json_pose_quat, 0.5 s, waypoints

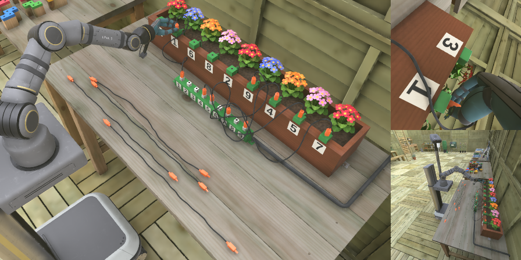R 745 134 161, 83 -49 -27, 54 82 16, 6, tips 6 31 102, 16 49 106, 4 51 106. Base. Camera 21 -801 1035, 40 45 -79, 75 -66 0
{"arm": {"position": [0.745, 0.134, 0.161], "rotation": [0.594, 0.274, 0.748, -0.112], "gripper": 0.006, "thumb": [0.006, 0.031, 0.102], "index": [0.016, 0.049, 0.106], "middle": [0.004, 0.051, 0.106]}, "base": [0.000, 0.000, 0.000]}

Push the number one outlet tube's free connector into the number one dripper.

{"arm": {"position": [0.747, 0.137, 0.165], "rotation": [0.577, 0.244, 0.763, -0.159], "gripper": 0.000, "thumb": [0.016, 0.056, 0.091], "index": [0.016, 0.026, 0.096], "middle": [0.004, 0.039, 0.100]}}
